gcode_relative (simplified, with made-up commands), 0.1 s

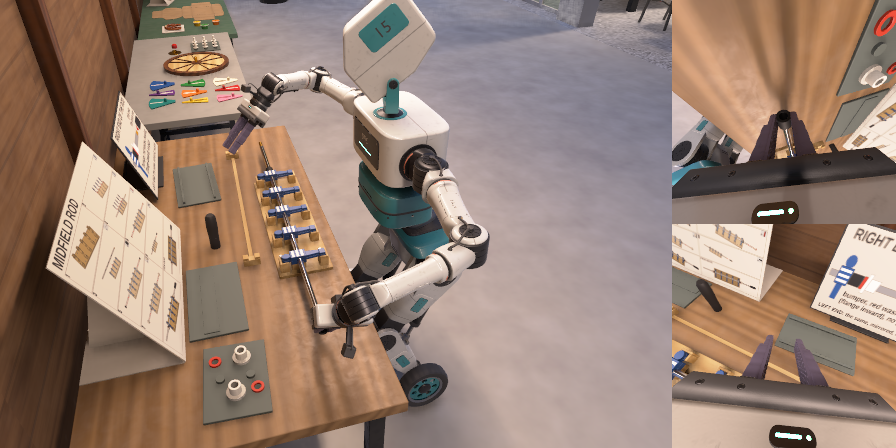R 526 -301 182, 68 18 -71, 25 -97 0, 40. L 434 477 55, 14 -58 -80, 98 -6 21, 24. Base. Camera 663 1317 994, -24 -77 -59, -95 31 -2

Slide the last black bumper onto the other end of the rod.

T2 G91 G1 X-0.1 Y-0.4 Z1.5 A0.0 B0.0 C0.0 S18.5
